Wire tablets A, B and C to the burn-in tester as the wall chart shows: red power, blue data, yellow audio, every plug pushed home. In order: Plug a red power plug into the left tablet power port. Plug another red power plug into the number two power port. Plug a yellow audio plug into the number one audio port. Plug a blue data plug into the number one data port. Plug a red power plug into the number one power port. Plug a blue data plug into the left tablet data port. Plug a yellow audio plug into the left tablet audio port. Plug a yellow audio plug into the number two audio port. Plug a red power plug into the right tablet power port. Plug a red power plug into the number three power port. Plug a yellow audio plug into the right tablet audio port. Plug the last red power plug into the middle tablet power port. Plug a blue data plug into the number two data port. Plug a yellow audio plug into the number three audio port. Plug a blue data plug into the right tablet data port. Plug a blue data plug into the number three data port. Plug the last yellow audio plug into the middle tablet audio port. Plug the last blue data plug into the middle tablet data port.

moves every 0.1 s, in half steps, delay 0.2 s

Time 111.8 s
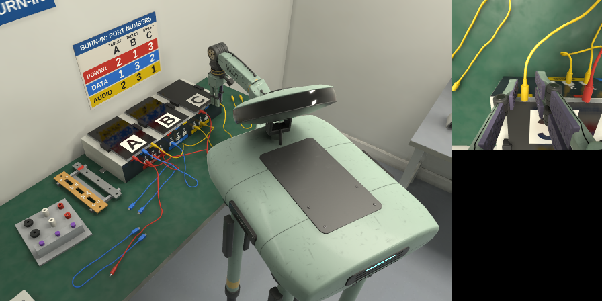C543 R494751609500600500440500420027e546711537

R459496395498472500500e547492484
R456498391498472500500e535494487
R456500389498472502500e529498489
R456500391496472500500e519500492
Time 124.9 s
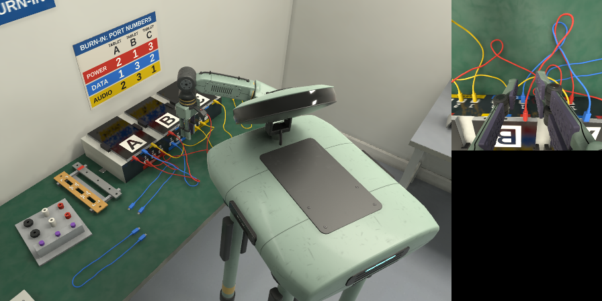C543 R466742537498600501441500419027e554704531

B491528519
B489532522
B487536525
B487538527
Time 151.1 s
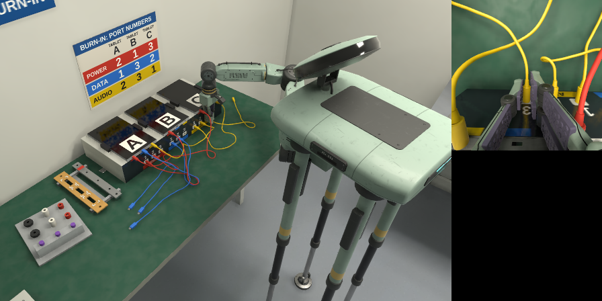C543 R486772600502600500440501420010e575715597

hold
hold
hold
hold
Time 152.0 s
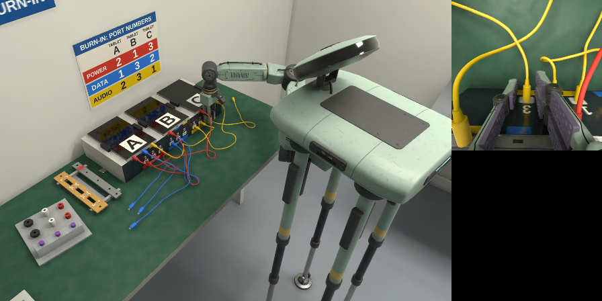C543 R486767600500600500441500420026e576711596

R489426463500494502500e487460487
R474440432500486502500e475462488
R464468411500478500500e457478494
R457492399500472498500e448490497
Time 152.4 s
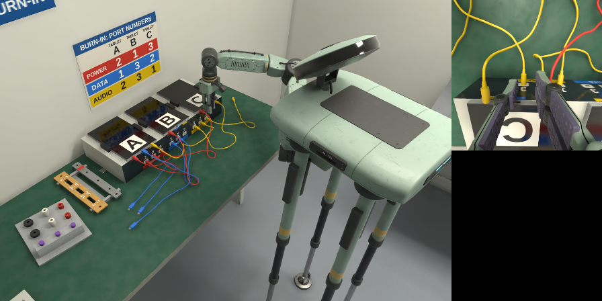C543 R485751594499600500443500418026e573703593

R455500397500468500500e441494495
R452500392500468500500e435494494
R455500394500468500500e431494490
R455502396498468500500e429494486
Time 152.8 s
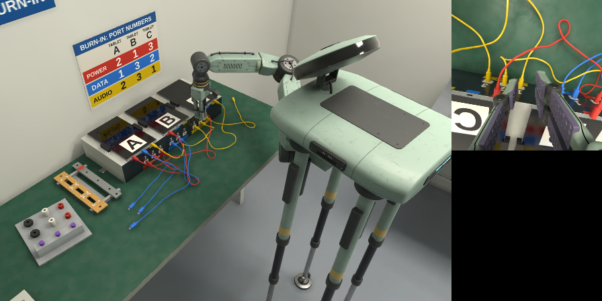C543 R475748572499600501463501407026e560701592

R455502396498468500500e424496482
R455500396498470502500e422496477
R455500396498470502500e419496471
R455500397500468500500e409518472
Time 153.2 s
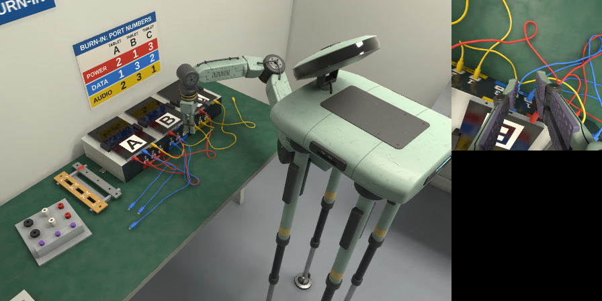C543 R465748549500600501486500401026e543700588

R455500394500468500500e401530466
R455500394498468502500
R455500394498468502500
R455500396500468502500
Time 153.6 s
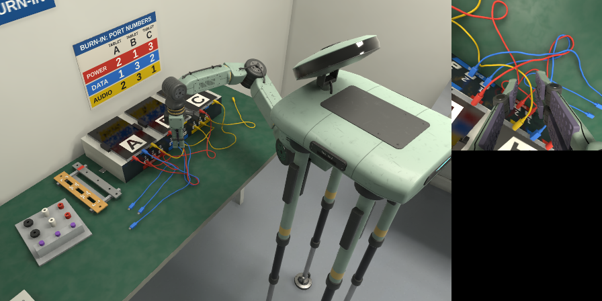C543 R455748525499600500510500400026e522703579

R455502396500468502500e424498430
R455500394498468502500e429498426
R455498394498468502500e431502420
R455500397500470502500e437504417
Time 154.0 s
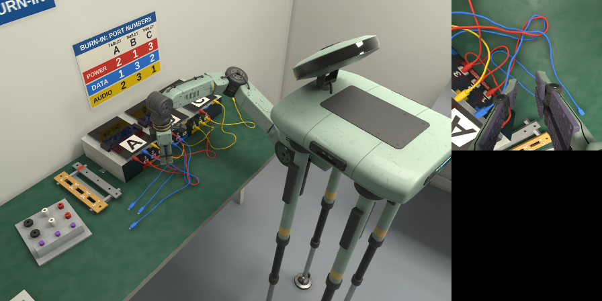C543 R445749502499600500534500406026e505704564

R455502397500470502500e440506411
R455502396498468502500e448508408
R455506396498468502500e454512404
R455514401498470502500e459516403
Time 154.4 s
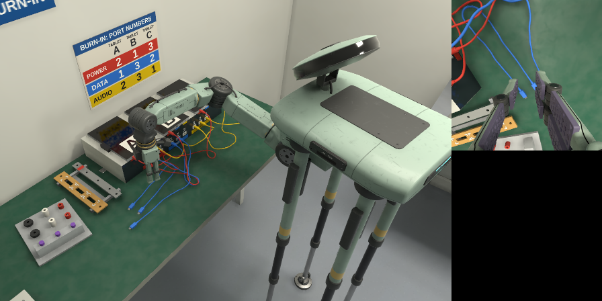C543 R435748478499600500556500417026e491705544

R463536415498470502500
R470556436500474502500
R483568465500478502500
R493566489498482502500
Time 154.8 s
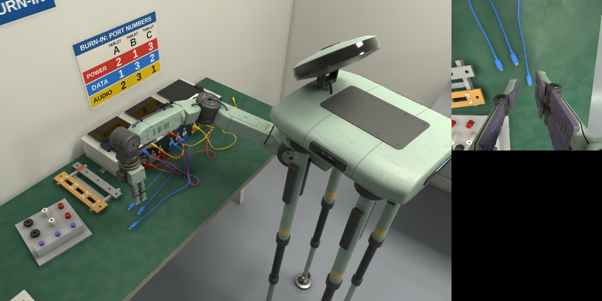C543 R426754458499600499573500432026e483711525

R496544500498490502500e497518512
hold
hold
hold
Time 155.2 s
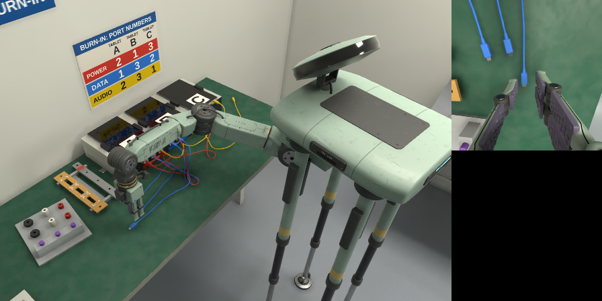C543 R425765455499600498580500440026e482715525

R496524502
R494548503
R494554503502498498500
R496550502
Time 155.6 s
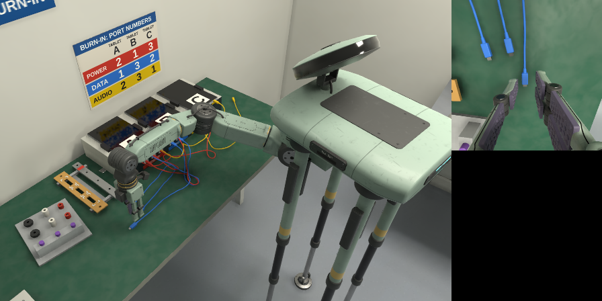C543 R424769455499600498580500440026e482718526

R498540500e498512500
R500532502502500500474e500508502
R500516500
hold
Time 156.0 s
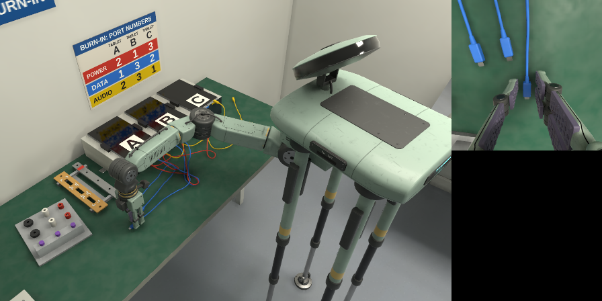C543 R423779455500600499581500441026e481722525

hold
hold
hold
hold
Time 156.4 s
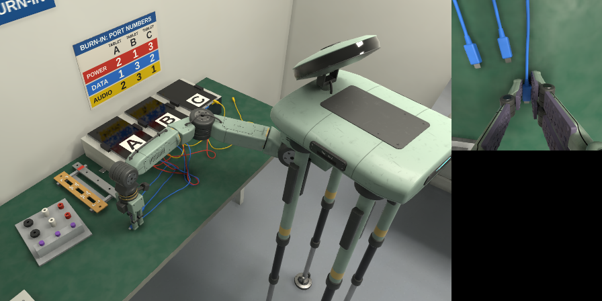C543 R423780455500600500581500441012e481722525

hold
hold
hold
R500472500500502500500
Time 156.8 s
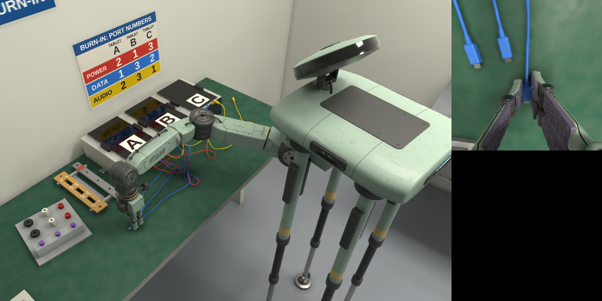C543 R423780455500600500581500441012e481722525

R500442500500504500500
R500424500500510500500
R502422504500518500500e507458493
R507414513500522500500e512450501
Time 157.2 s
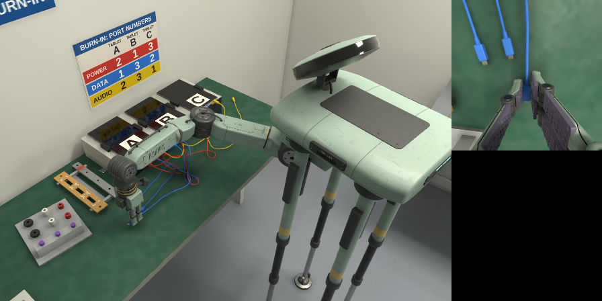C543 R423770455500600500578500438012e481718524

R512416527500524500500e515454515
R527428552500528500500e522460546
R539450575500528498500e531468576
R546472594500530498500e538478595
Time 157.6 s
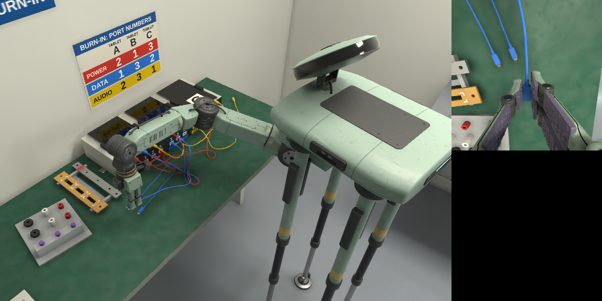C543 R427752462499600500565501424012e485708529

R551490600500530498500e547486602
R553500602500530498500e553490602
R551502600500528498500e556494592
R553502602500530498500e564494589
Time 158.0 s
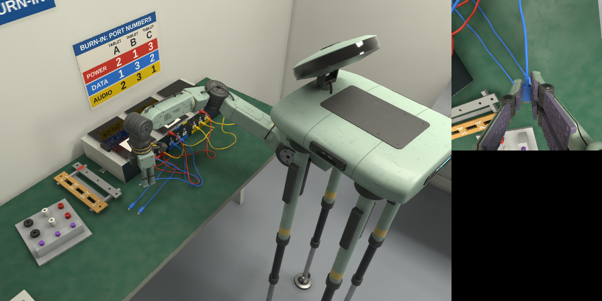C543 R437748483499600499547500412012e495704551

R551500598500530498500e567494581
R550500596500528498500e569496574
R551500598500528498500e574498570
R551502598500528498500e578500564
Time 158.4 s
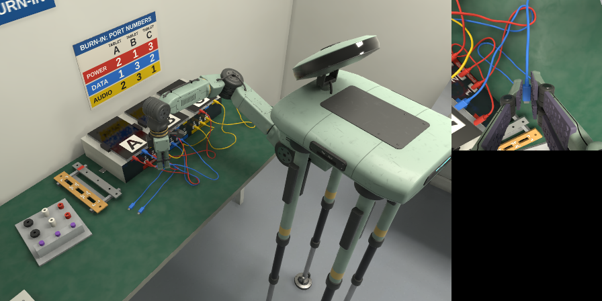C543 R449748504499600499526500403012e510703570

R548502596500528498500e579502557
R548500594502528498500e579502551
R548500594502528498500e582504547
R548502594500528498500e584506541
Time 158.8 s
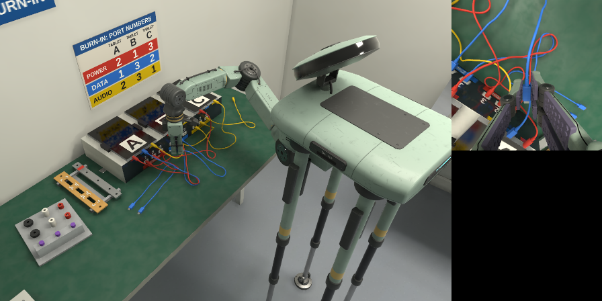C543 R460748525499600500505500400012e528703583

R548502592500526498500e583506535
R546500590500526498500e583506529
R546500590500526500500
R548500592502526500500
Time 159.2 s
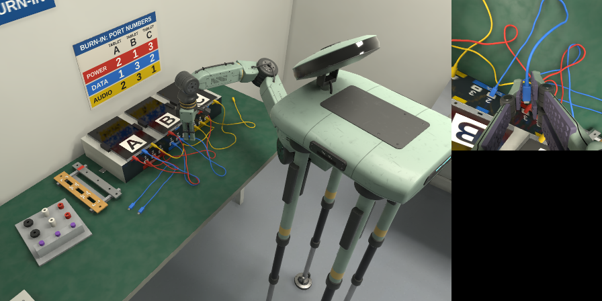C543 R470748545499600499484499401012e547705591

R546500590502526498500
R544500589500526498500e571504508
R544500587500526500500e569502504
R546500588502526500500e566504502
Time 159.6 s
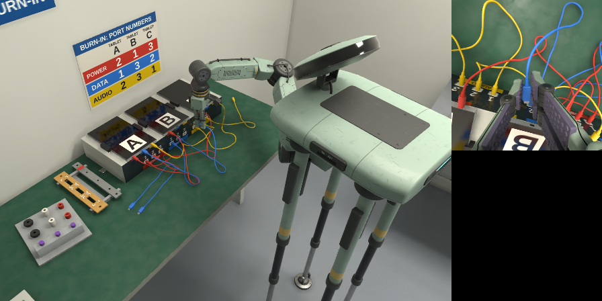C543 R480748565499600499465499406012e564707595

R546500586502526498500e560506501
R544502587502526498500e554510499
R537504583500524500500e546510498
R521516577500516500500e526512500
